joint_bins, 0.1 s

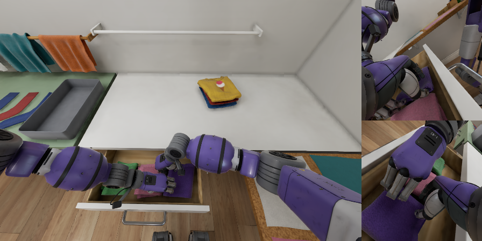R joints 60 17 -81 88 -130 62 159, 340 52 726, -1 -28 -96, 0 96 -28, 33, tips 15 23 124, 21 71 125, 4 70 125, -12 71 122. L joints 83 45 -131 103 37 10 3, 255 66 729, 0 -27 -96, -1 96 -27, 33, tips 15 -23 124, 21 -71 125, 4 -71 125, -12 -70 122. Torso joints 474. Base. Head 0 52. Camera 140 0 1357, 62 0 -78, 0 -100 0

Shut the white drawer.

130 128 128 132 128 131 131 86 128 128 128 128 128 128 128 128 128 128 128 128 132 131 126 133 128 127 129 88 128 128 128 128 128 128 128 128 128 128 128 128 128 128 128 128 128 128
